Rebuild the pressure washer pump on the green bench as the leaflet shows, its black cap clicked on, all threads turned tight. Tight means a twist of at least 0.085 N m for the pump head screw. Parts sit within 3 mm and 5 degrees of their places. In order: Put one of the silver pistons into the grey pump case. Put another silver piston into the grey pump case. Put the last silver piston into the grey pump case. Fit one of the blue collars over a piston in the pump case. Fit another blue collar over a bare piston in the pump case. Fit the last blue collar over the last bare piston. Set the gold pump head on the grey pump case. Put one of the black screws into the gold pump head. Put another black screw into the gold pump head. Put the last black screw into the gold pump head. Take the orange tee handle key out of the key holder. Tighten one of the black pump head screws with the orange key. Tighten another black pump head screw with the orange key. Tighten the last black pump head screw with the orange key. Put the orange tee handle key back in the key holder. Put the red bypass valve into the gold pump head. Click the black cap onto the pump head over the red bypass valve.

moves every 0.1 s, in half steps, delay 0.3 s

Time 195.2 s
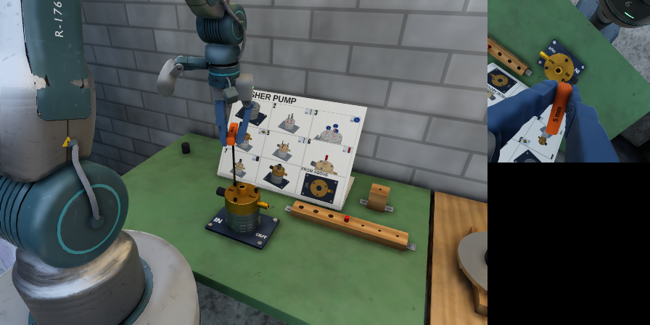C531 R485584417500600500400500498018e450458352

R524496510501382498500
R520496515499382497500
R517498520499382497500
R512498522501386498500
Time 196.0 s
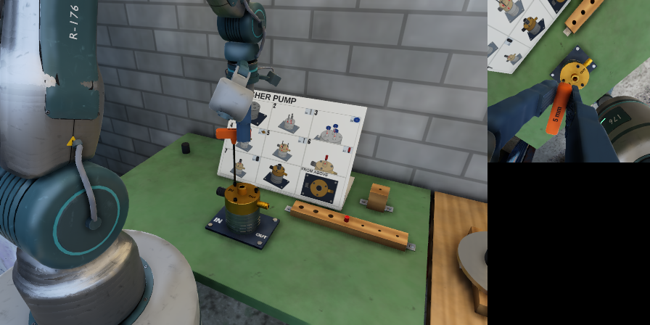C531 R494584421499600499508499400018e455460357

hold
R499496497
hold
hold
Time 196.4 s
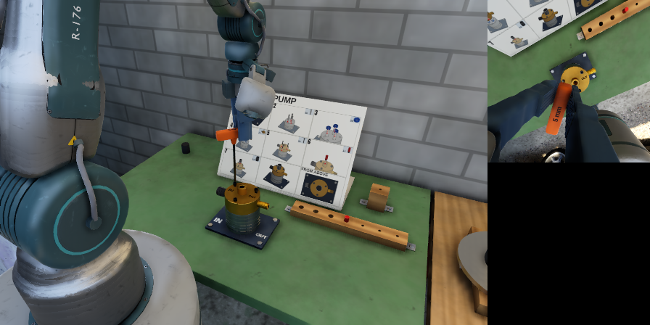C531 R494584423500600500531500405018e455461358

hold
R499500497
R499504497
R499506497
R499506497
R499504497
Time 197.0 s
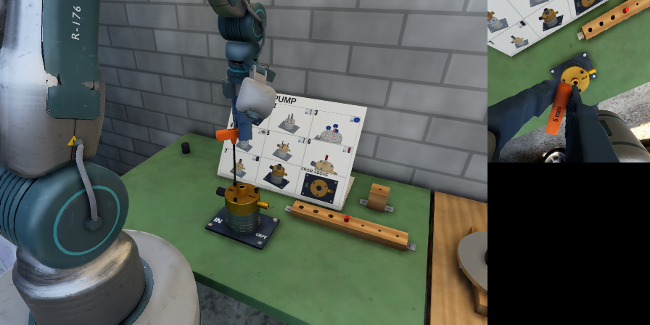C531 R494584423500600500531500405018e455461358

R499504497500506500500
R499502493500520500500
R496500488500540500500
R491500479501572498500
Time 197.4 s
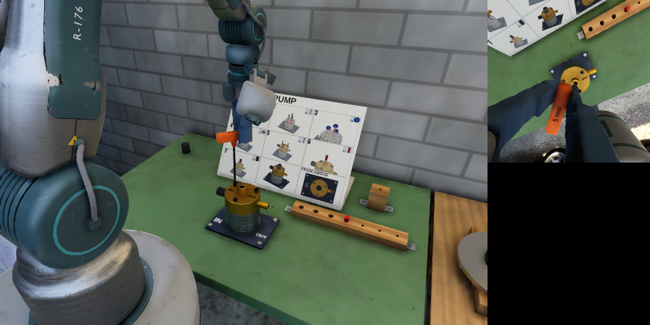C531 R494586423499600500531500405018e456461359

R487500475500600500500
R480500474499614502500
R478500480498616504500
R474500485498616504500
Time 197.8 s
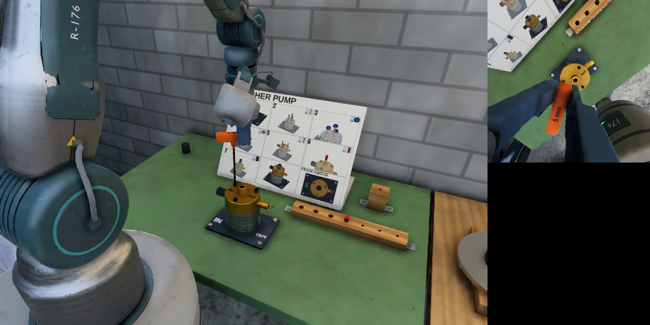C531 R493586420500600501495501400018e455461358

R472500490499616502500
R469500496501618503500
R469500502503618503500
R473500508503616503500
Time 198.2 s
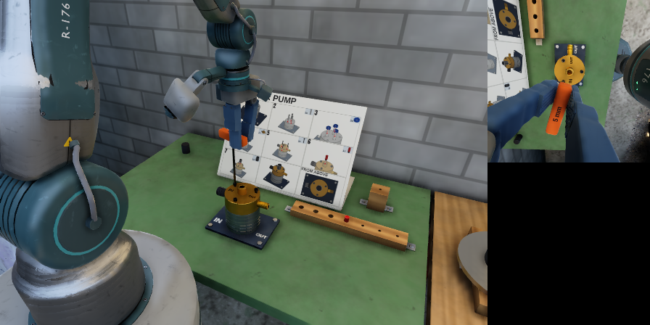C531 R489586417501600500424501435018e452459354

R475500513503616503500
R479500519505616504500
R482500523506618502500
R487500525506618502500
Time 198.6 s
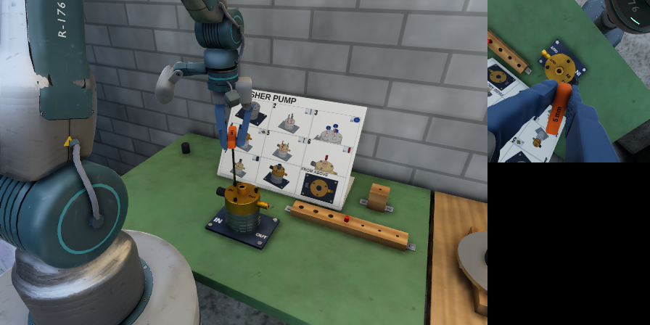C531 R484586417501600499401502511018e450459354

R493500527504616500500
R499500528504616500500
R505500528504616500500
R513500527505618498500
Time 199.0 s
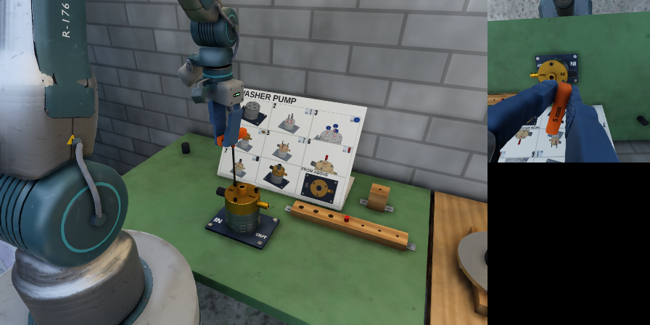C531 R481586422500600498441501581018e450460356

R517500522505616498500
R523500518503616497500
R524500515503616497500
R528500510502618496500
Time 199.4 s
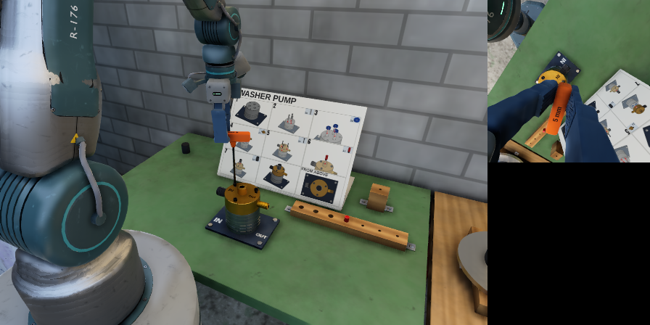C531 R482586427499600498518502598018e451461360

R529500503502618496500
R529500497500618496500
R527500492500614496500
R522500490499596497500
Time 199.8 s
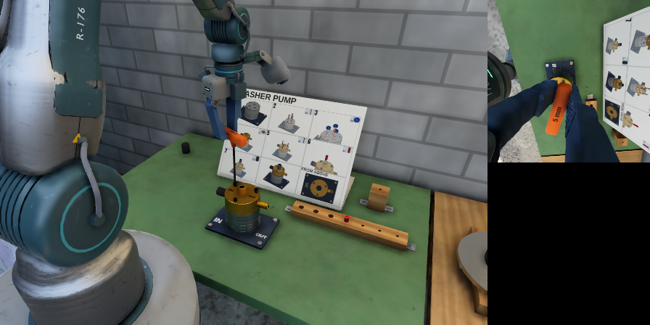C531 R486587430498600500584502554018e454462363

R515498489499572497500
R508492492499538497500
R502484496499508497500
R497482501499484497500
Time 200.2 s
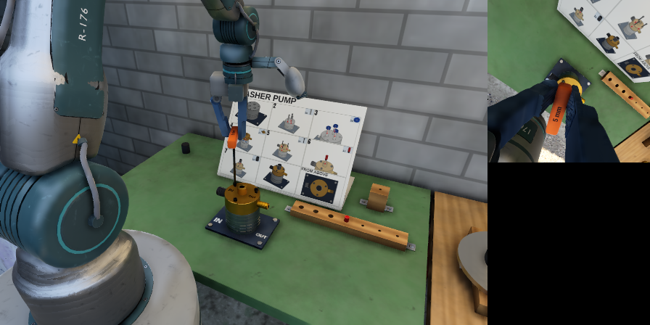C531 R491587429499600501599501484018e455463363

R492486503499464497500
R482494506498432499500
R475496507500402500500
R472498504500386500500
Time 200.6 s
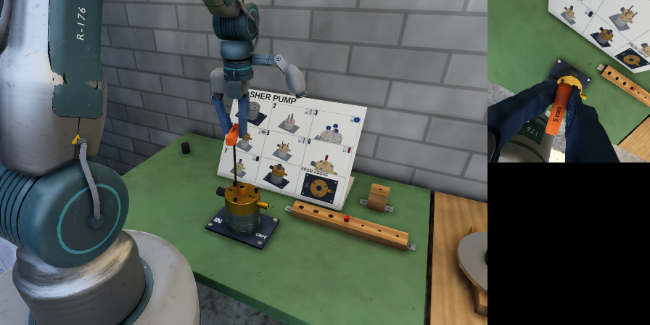C531 R491585429500600500598500481018e455462361

R471498497502384501500
R472498490500384500500
R474498485500382500500
R477498482500382500500
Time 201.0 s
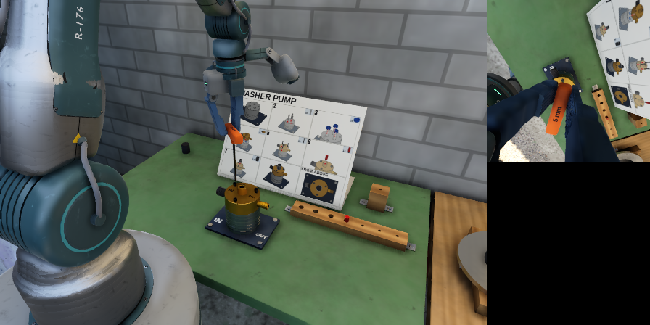C531 R487584430501600500589500546018e453462362

R481498477499382502500
R487496473500382500500
R493498471500382500500
R498498469500382500500
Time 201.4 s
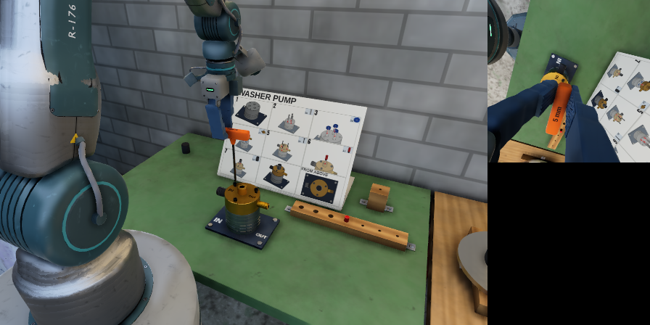C531 R482584427501600500527500596018e451461359

R502498468497382501500
R510498472498382499500
R515498476498382499500
R518498477500382500500
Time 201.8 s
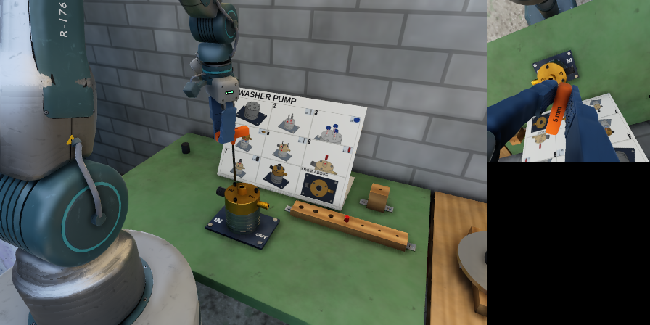C531 R481584422500600501447500585018e449459355

R523496481500382500500
R525498487498382499500
R526498494499382497500
R526498500498382499500
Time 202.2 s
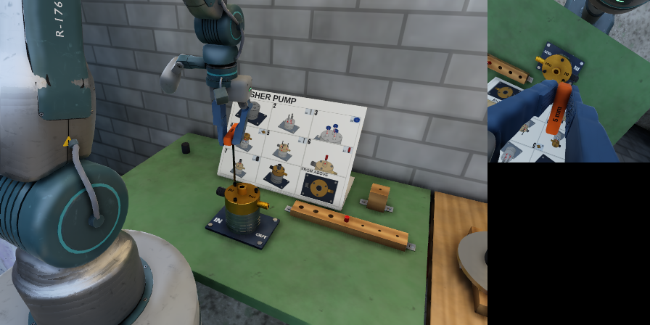C531 R484584417499600501402499519018e449458352

R526496505498382499500
R527498509499382497500
R522498516501382498500
R517498520500382500500
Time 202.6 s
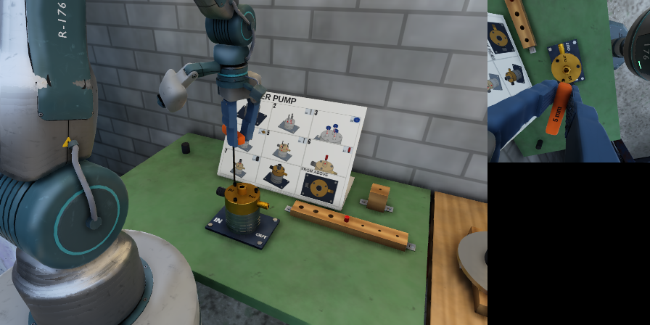C531 R489584416499600500419499441018e451459353

R512498522501386498500
R508498518501406498500
R503496514501432498500
R500496506501462498500
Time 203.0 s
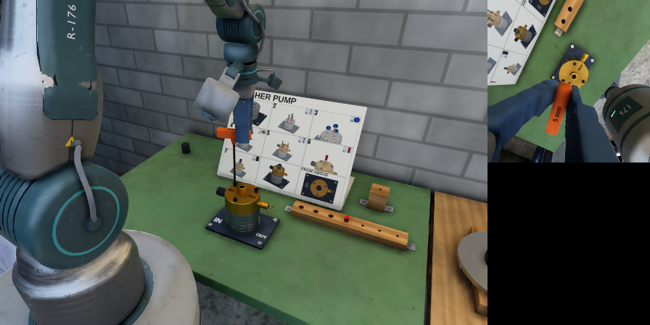C531 R494584420499600499489499401018e454460356

hold
R498498499500496500500
hold
hold
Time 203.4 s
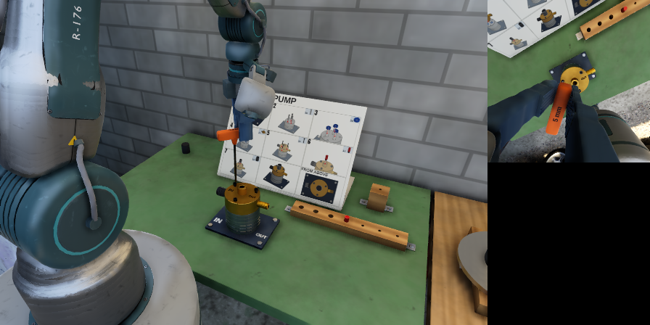C531 R494585423500600500530500405018e455461358

R499498497
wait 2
R496500498
R494502498
R494504498
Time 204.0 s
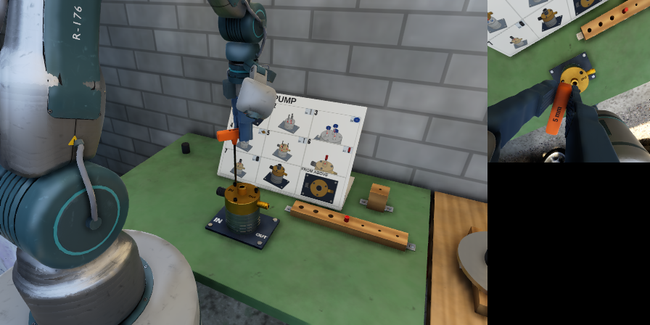C531 R495585423500600500531499405018e455461359

R498504499
R498506499502502501500
R499504497502506501500
R498502490500520500500
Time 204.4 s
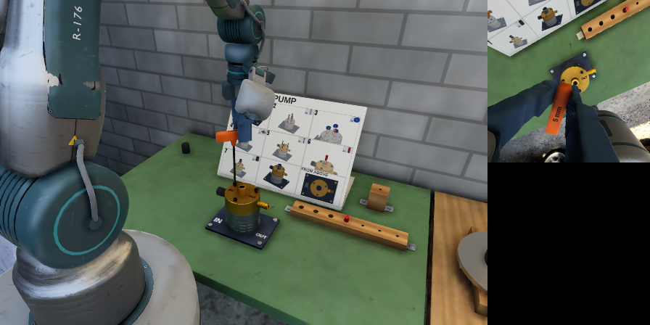C531 R494585423500600499531499405018e455461359

R495498485500540500500
R491500479500572500500
R487500475499598502500
R480500474498614504500
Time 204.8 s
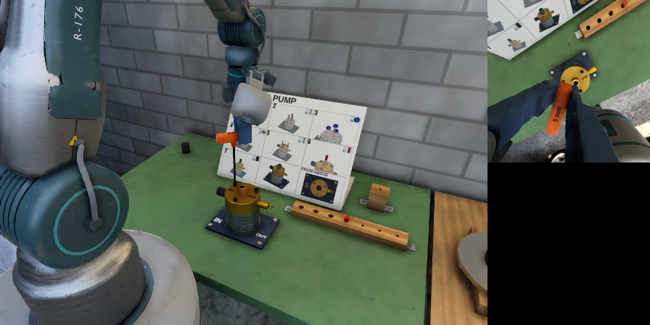C531 R494587422500600500522500402018e456461359

R476500479498616504500
R472500484498616504500
R470500489500616504500
R469500496502616505500
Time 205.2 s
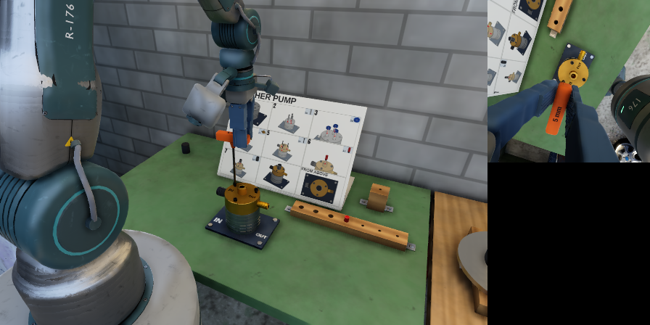C531 R492587418501600501455501411018e454460356

R469500502502616505500
R470500509502616505500
R473500513502618505500
R477500519505618504500
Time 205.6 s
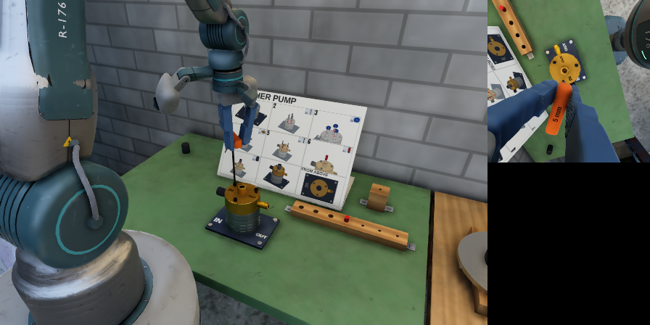C531 R486587416502600500404502471018e451459354

R482500523505616504500
R487500525506616502500
R493500527506616502500
R499500528506618500500
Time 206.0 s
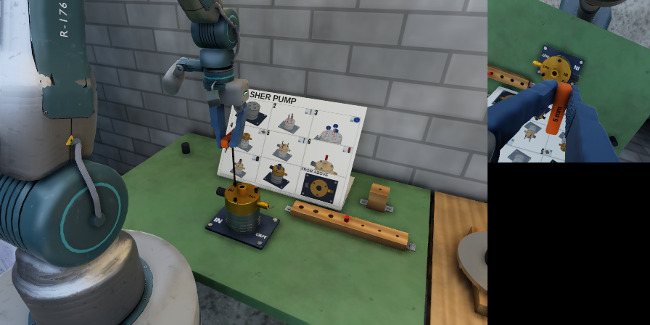C531 R482587419501600498414502550018e450459355

R505500528504618500500
R511500526504616500500
R517500522504616500500
R521500517505616498500
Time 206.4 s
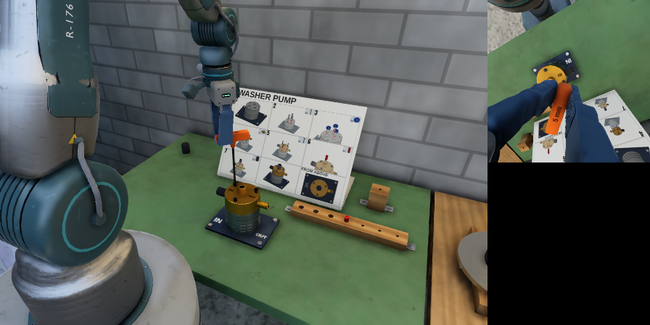C531 R480587424500600498478502597018e450460358

R524500515503618497500
R527500509502618496500
R529500503501618498500
R529500497501616498500
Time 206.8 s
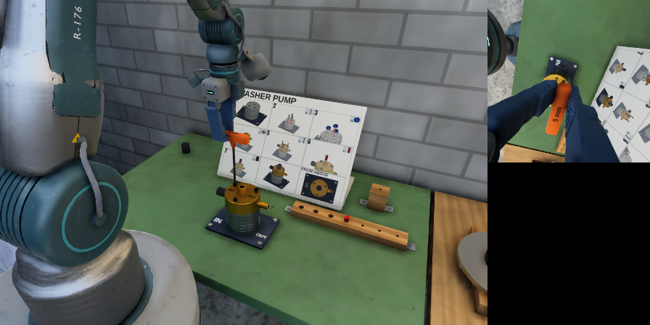C531 R483587429499600499555501583018e452462362

R527500492501614498500
R522500490499596497500
R513498490499572497500
R507492494498538499500
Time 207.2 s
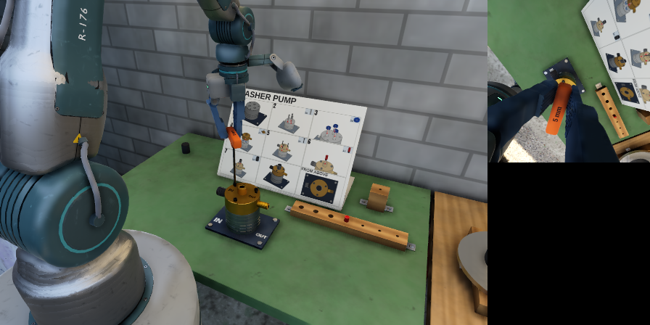C531 R489587430499600500599501517018e455462363

R502484496498510499500
R496482500498486499500
R490488504499466497500
R482494506500432500500
